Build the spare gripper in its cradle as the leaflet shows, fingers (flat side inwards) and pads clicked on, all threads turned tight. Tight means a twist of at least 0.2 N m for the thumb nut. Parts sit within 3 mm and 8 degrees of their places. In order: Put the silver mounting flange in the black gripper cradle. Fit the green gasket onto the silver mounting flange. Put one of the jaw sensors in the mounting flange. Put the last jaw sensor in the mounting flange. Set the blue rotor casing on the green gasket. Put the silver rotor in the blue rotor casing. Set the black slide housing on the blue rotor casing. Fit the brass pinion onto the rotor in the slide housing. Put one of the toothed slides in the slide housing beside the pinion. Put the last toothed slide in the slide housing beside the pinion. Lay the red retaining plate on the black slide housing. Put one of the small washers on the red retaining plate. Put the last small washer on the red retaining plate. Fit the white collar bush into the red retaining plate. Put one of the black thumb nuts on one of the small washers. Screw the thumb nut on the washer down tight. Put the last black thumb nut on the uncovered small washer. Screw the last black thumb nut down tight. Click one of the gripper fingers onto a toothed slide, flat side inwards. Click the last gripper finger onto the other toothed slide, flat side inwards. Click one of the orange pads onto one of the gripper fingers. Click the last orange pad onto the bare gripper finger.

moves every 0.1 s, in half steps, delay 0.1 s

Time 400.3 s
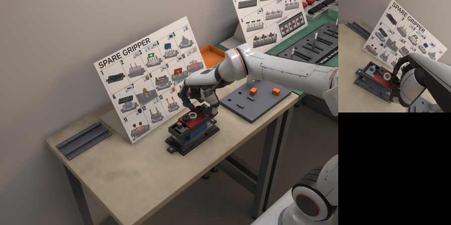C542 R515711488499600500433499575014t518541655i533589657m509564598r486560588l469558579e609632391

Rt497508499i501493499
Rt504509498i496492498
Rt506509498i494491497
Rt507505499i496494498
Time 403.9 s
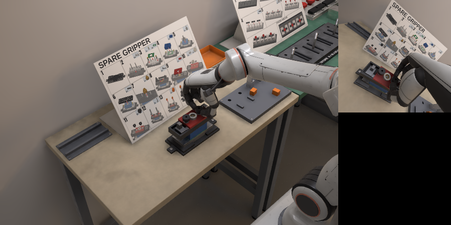C542 R515711488499600500433499575014t525541655i525589657m509564598r486560588l469558579e609632391

Rt486504500i514496500
Rt485507500i513493500
Rt491507499i507493499
Rt499508499i500493499
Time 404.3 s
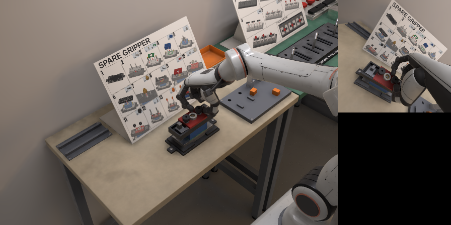C542 R515711488499600500433499575007t509545655i540585657m509564598r486560588l469558579e609632391

Rt505509498i496492498
Rt507509498i495491497
Rt507505499i496495498
Ri496496498
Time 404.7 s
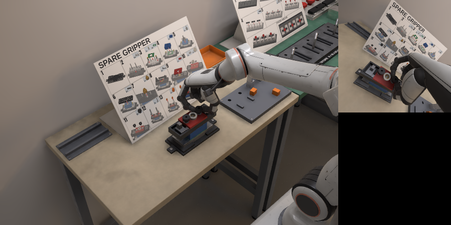C542 R515711488499600500433499575000t510551655i539579656m509564598r486560588l469558579e609632391

Rt508503498i495497497
Rt509503498i494497497
Rt510503497i493497497
Rt511504497i493496497
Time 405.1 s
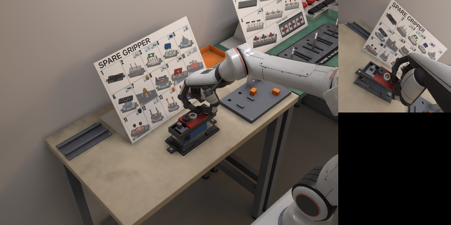C542 R515711488499600500433499575004t514548655i535582656m509564598r486560588l469558579e609632391

Rt511505497i494495497
Rt510507497i495495497
hold
Rt503498500i498503500
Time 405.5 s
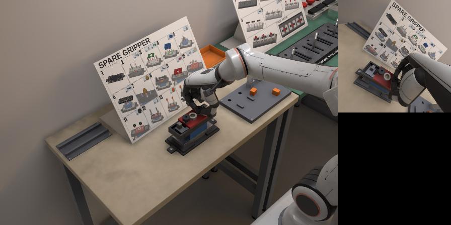C542 R515711488498600500433499575008t523544655i526585657m509564598r486560588l469558579e609632391

Rt502496500i500505500
R500500500t499496500i501505500
Rt494498500i506502500
Rt487502500i512498500
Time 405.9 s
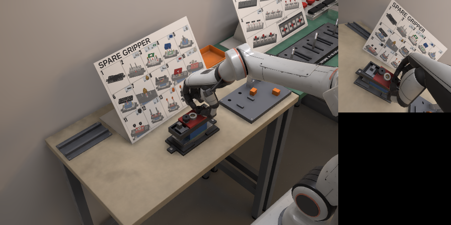C542 R515711488498600500433499575014t525541655i525589656m509564598r486560588l469558579e609632391

Rt485506500i515494500
Rt489507500i510493500
Rt496507499i503493499
Rt503508499i497492498
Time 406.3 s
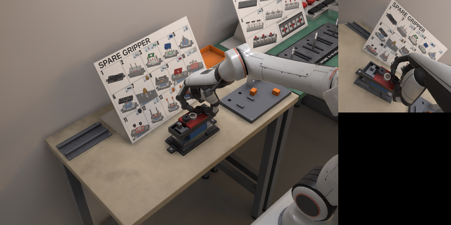C542 R515711488499600501433499575006t508546655i542584657m509564598r486560588l469558579e609632391

Rt506509498i494491497
Rt507506499
Ri496496498
Rt508504498i496496498
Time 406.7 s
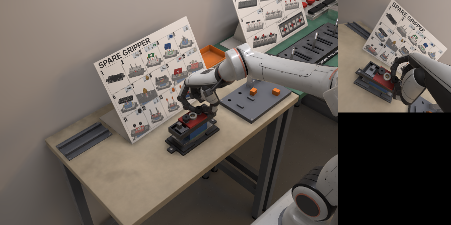C542 R515711488499600500434499575000t510550655i539579656m509564598r486560588l469558579e609632391

Rt509503498i495497498
Rt510503497i493497497
Rt511504497i493497497
Rt511505497i494496497
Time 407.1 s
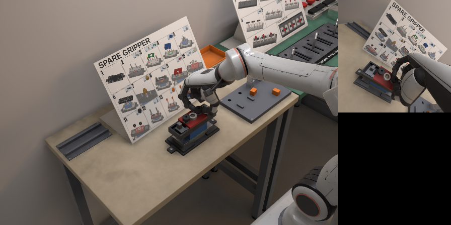C542 R515711488498600500433499575005t515546655i533583657m509564598r486560588l469558579e609632391

Rt510507497i495495497
Rt508507497
Rt504499500i497502500
Rt503497500i499505500
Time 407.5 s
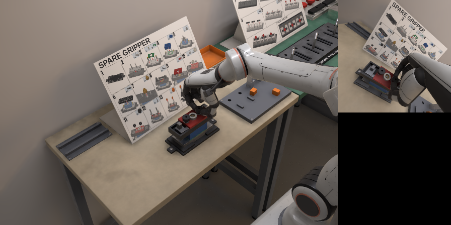C542 R515711488498600500433499575009t524544655i526585656m509564598r486560588l469558579e609632391

Rt501496500i500505500
Rt497497500i504503500
Rt490500500i510500500
Rt485504500i514496500
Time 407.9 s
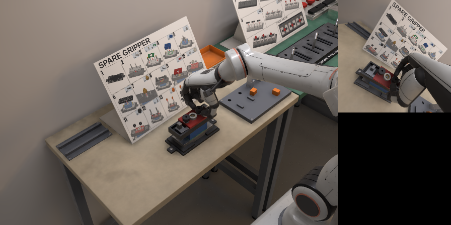C542 R515711488499600500433499575015t523540655i528590657m509564598r486560588l469558579e609632391

Rt486507500i512494500
Rt492508499i505493499
Rt500508499i499492499
Rt506509498i495491497
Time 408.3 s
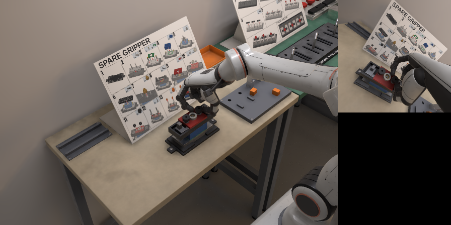C542 R515711488499600500433499575004t508548655i541583656m509564598r486560588l469558579e609632391

Rt507507499i495493498
Rt507505499
Rt507504498i496496498
Rt508503498i495496498
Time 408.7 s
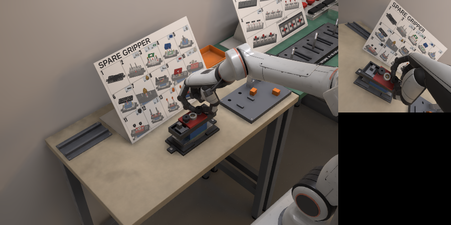C542 R515711488499600500433499575000t511550655i538580656m509564598r486560588l469558579e609632391

Rt509503497i494497497
Rt511504497i494497497
Rt511505497i494496497
Rt511506497i494496497
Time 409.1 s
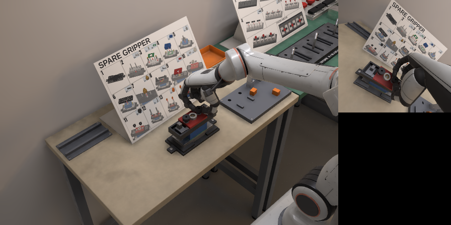C542 R515711488499600500433499575006t517546655i532583656m509564598r486560588l469558579e609632391

Rt509507497i495495497
Rt505500500i496501500
Rt503498500i498503500
Rt502496500i500505500
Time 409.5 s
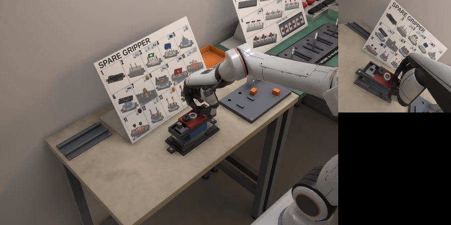C542 R515711488498600500433499575010t524544655i525585657m509564598r486560588l469558579e609632391

Rt499497500i502504500
Rt492499500i507502500
Rt486503500i513497500
Rt485506500i514494500
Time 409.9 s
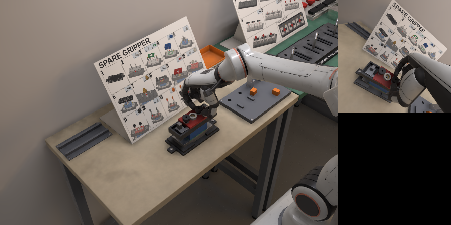C542 R515711488499600500433499575015t520541655i530590657m509564598r486560588l469558579e609632391

Rt490507500i509493500
Rt498507499i502493499
Rt504509498i496492498
Rt506509498i494491497
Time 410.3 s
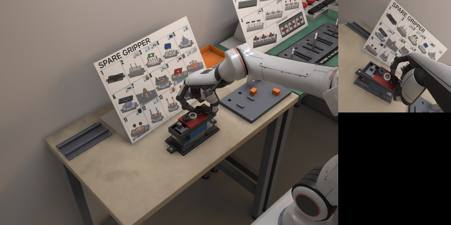C542 R515711488499600500433499575002t509549655i541582656m509564598r486560588l469558579e609632391

Rt507506499
Rt507504499i496496498
Rt508504498i495496497
Rt509503497i494497497
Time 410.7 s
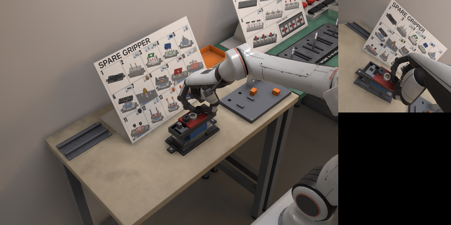C542 R515711488499600500433499575001t511550655i538580656m509564598r486560588l469558579e609632391

Rt510504497i494497497
Rt511504497i494496497
Rt511505497i494496497
Rt510506497i495495497
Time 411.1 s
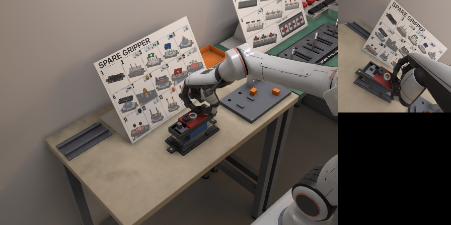C542 R515711488498600500433499575007t518545655i531584657m509564598r486560588l469558579e609632391

Rt508507497
Rt504499500i498502500
Rt502496500i499505500
Rt500496500i500505500
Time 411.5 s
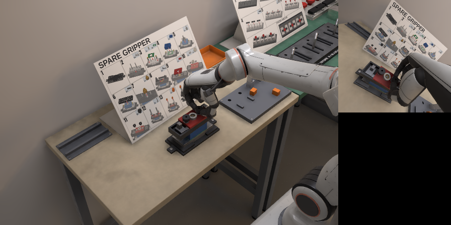C542 R515712488498600500433499575010t525543655i526586657m509564598r486560588l469558579e609632391

Rt495497500i505503500
Rt489501500i511499500
Rt484505500i514495500
Rt487507500i511494500
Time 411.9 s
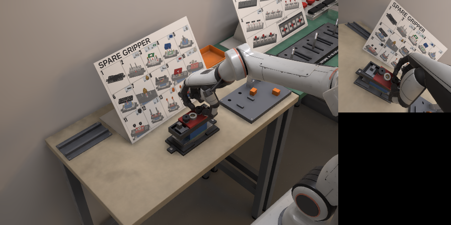C542 R515711488499600500433499575014t517541655i534589657m509564598r486560588l469558579e609632391

Rt494508500i504493500
Rt502509499i498492499
Rt506509498i495491497
Rt507506498i495493497
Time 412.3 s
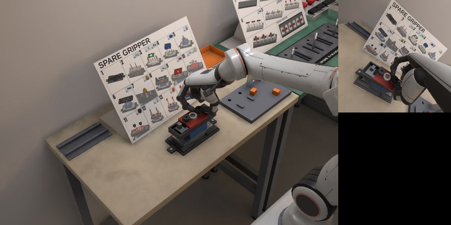C542 R515711488499600500433499575002t509549655i540581657m509564598r486560588l469558579e609632391

Rt507505499
Rt507504498i495496497
Rt509503498i495497497
Rt510503497i494497497
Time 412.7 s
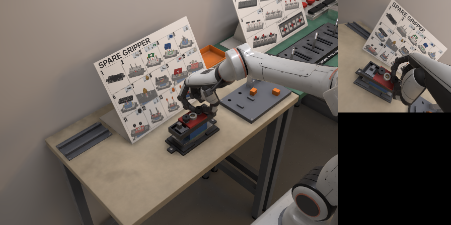C542 R515711488499600500433499575001t511549655i537580656m509564598r486560588l469558579e609632391

Rt511504497i494497497
Rt511505497i494496497
Rt510506497i494495497
Rt509507497
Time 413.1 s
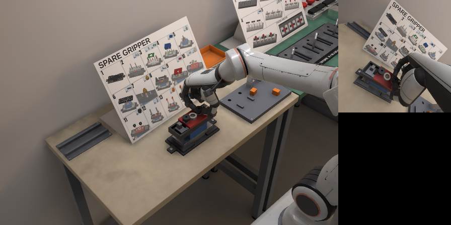C542 R515712488499600500433499575007t520545655i530584656m509564598r486560588l469558579e609632391

Rt505500500i497501500
Rt503497500i499504500
Rt501496500i499505500
Rt497497500i502504500
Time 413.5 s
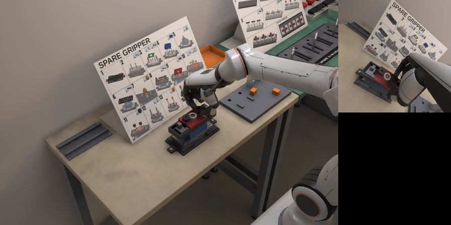C542 R515711488498600500433499575012t525542655i525587656m509564598r486560588l469558579e609632391

Rt491499500i509501500
Rt486504500i514496500
Rt485507500i513494500
Rt491507500i507493500
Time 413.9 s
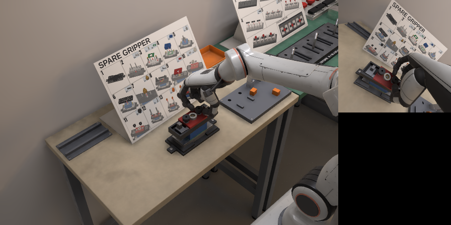C542 R515711488499600500433499575012t514542655i537588657m509564598r486560588l469558579e609632391

R502500500t499508499i500493499
Rt505509498i496491498
Rt507509498i495491497
Rt507505499i496495498
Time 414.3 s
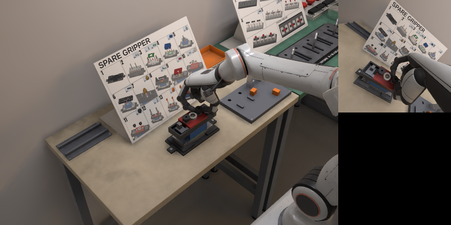C542 R515712488499600500433499575000t510551655i539579656m509564598r486560588l469558579e609632391

Ri496496497
Rt508503498i495497497
Rt509503497i494497497
Rt510503497i493497497
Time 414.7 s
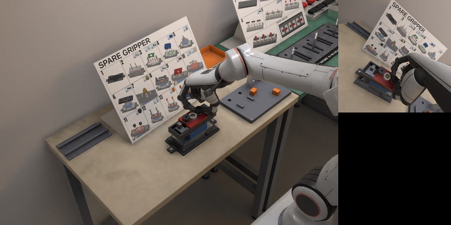C542 R515711488499600500433499575001t512550655i538580656m509564598r486560588l469558579e609632391

Rt511504497i493496497
Rt511505497i494495497
Rt510506497i495495497
hold
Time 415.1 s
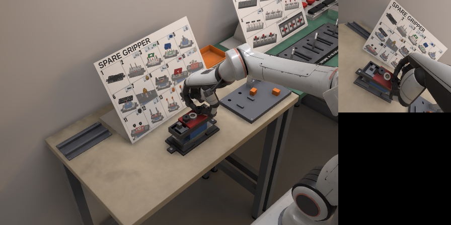C542 R515712488499600500433499575008t521545655i528584657m509564598r486560588l469558579e609632391

Rt503498500i498503500
Rt501496500i499505500
Rt499496500i501505500
Rt494498500i506502500
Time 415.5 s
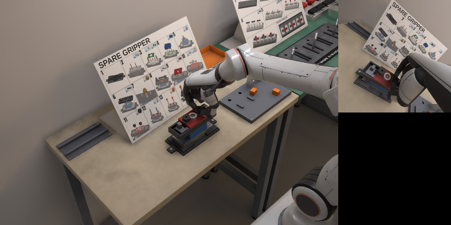C542 R515712488498600500433499575011t525543655i525587656m509564598r486560588l469558579e609632391

Rt488502500i512498500
Rt485506500i515494500
Rt489507500i510493500
Rt496507499i503493499
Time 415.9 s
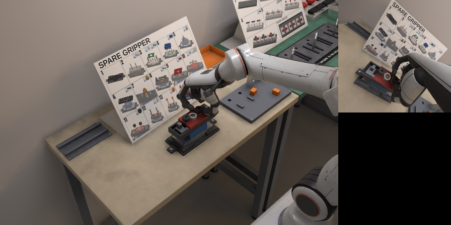C542 R515712488499600500433499575011t513543655i537587657m509564598r486560588l469558579e609632391

Rt503508499i497492498
Rt506509498i494491497
Rt507506499
Ri496496498
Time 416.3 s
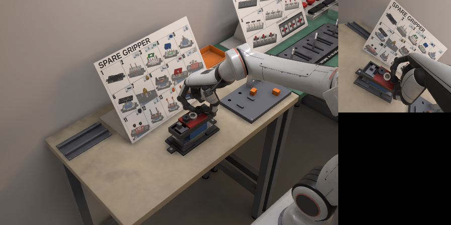C542 R515712488499600500433499575000t510550655i539579656m509564598r486560588l469558579e609632391

Rt507504498i495496497
Rt509503498i495497497
Rt510503497i494497497
Rt511504497i494496497
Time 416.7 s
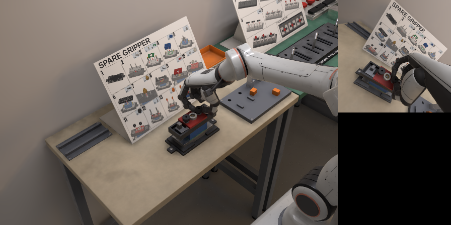C542 R515711488499600500433499575003t513548655i535582656m509564598r486560588l469558579e609632391

Rt511505497i494496497
Rt510506497i494495497
Rt508507497
Rt504499500i497501500
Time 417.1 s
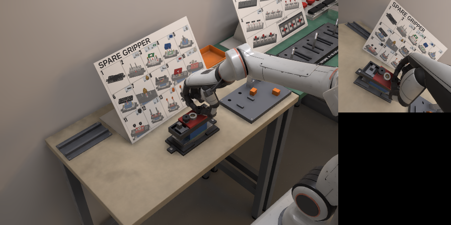C542 R515712488498600500433499575008t523545655i527585656m509564598r486560588l469558579e609632391

Rt502496500i499504500
Rt501496500i500505500
R500500500t496497500i504503500
Rt490500500i510500500
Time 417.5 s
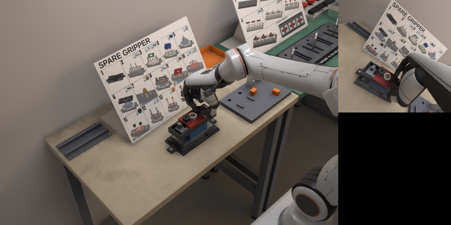C542 R515712488499600500433499575014t525541655i525589656m509564598r486560588l469558579e609632391

Rt485505500i514496500
Rt486507500i512494500
Rt493507500i506493500
Rt500508499i499492499
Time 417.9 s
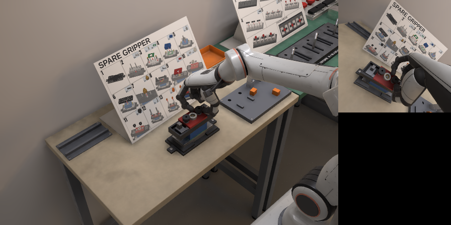C542 R515712488499600500433499575007t509546655i541585657m509564598r486560588l469558579e609632391

Rt506509498i495491497
Rt507507498
Rt507505499i496495498
Rt507504499i496496498
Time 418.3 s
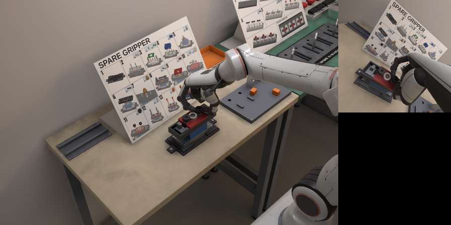C542 R515712488499600500434499575000t511550655i539579656m509564598r486560588l469558579e609632391

Rt508504498i495496497
Rt509503497i494497497
Rt510504497i493497497
Rt511504497i493496497
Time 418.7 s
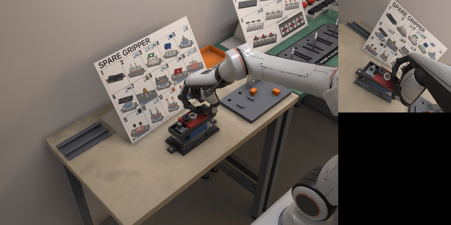C542 R515712488499600500433499575004t514547655i534582656m509564598r486560588l469558579e609632391

Rt511506497i494495497
Rt510507497i496495497
Rt506500500i497501500
Rt503498500i498503500
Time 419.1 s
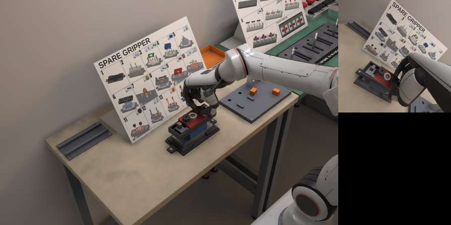C542 R515712488498600500433499575009t523544655i526585656m509564598r486560588l469558579e609632391

Rt501496500i499505500
Rt498496500i502504500
Rt492499500i507502500
Rt487503500i513497500
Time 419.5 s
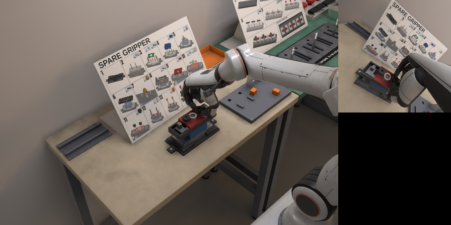C542 R515712488499600500433499575015t524540655i526590657m509564598r486560588l469558579e609632391

Rt485507500i514494500
Rt490507500i509493500
Rt498508499i502493499
Rt504508498i496492498
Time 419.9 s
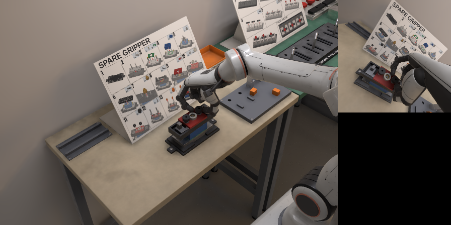C542 R515712488499600500433499575007t509546655i541584657m509564598r486560588l469558579e609632391

Rt506509498i494491497
Rt507506499
Rt507504499i496496498
Rt508504498i495496497
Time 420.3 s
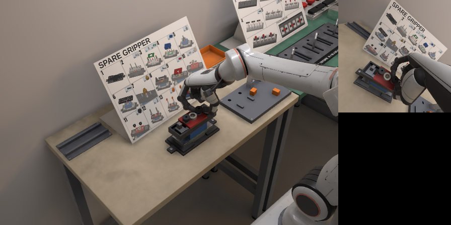C542 R515712488499600500433499575000t511550655i538579656m509564598r486560588l469558579e609632391

Rt509503497i494497497
Rt510504497i494497497
Rt511504497i494496497
Rt511505497i494496497
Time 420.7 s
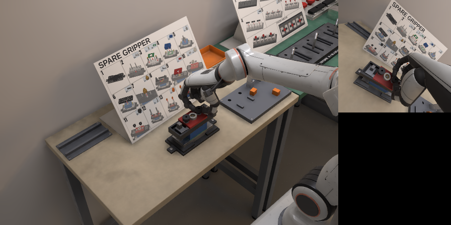C542 R515712488499600500433499575005t515546655i533583657m509564598r486560588l469558579e609632391

Rt510506497i495495497
Rt508507497
Rt504499500i498502500
Rt502496500i499505500
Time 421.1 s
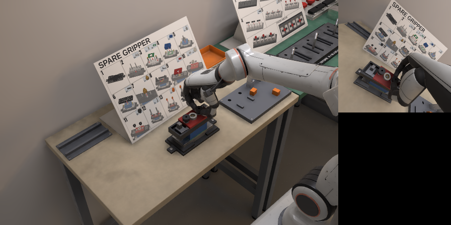C542 R515712488498600500433499575008t523544655i526585656m509564598r486560588l469558579e609632391

Rt500496500i500505500
Rt495497500i505503500
Rt489501500i511499500
Rt484505500i514495500
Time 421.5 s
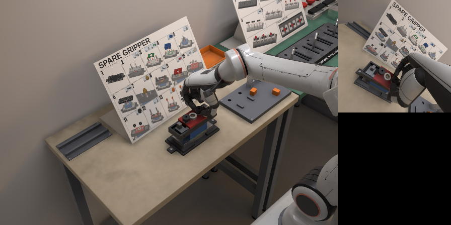C542 R515712488499600500433499575015t522540655i529590657m509564598r486560588l469558579e609632391

Rt487507500i511494500
Rt494508500i504493500
Rt502509499i498492499
Rt507509498i495491497
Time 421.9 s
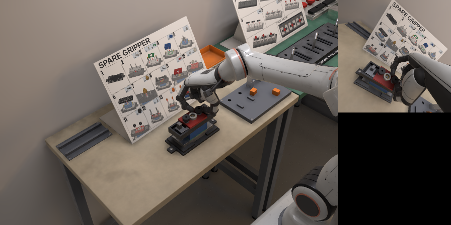C542 R515712488499600501433499575004t508548655i541583657m509564598r486560588l469558579e609632391

Rt507506498i495493497
Rt507505499
Rt507504498i496496497
Rt509503498i495497497
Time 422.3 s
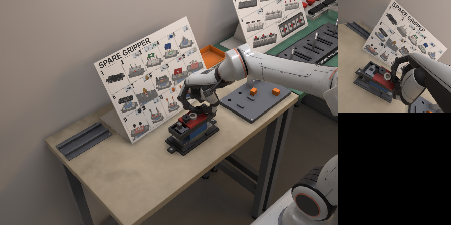C542 R515712488499600500433499575000t511550655i538580656m509564598r486560588l469558579e609632391

Rt510503497i494497497
Rt511504497i493497497
Rt511505497i494496497
Rt510506497i494495497
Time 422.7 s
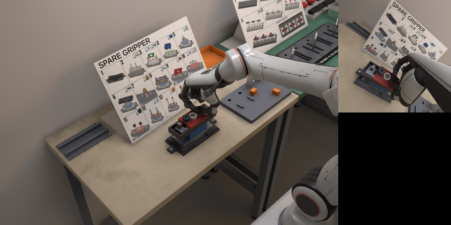C542 R515712488499600500433499575005t516546655i533583656m509564598r486560588l469558579e609632391

Rt509507497
Rt505499500i497501500
Rt503497500i499504500
Rt501496500i499505500
